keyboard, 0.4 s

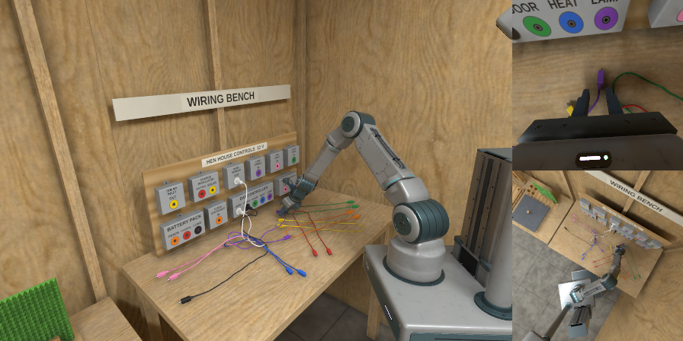R 103 635 1270, -41 81 42, 71 0 70, 30. Base. Camera 658, -2 31 95, 100 5 0

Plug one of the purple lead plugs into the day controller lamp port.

> r4
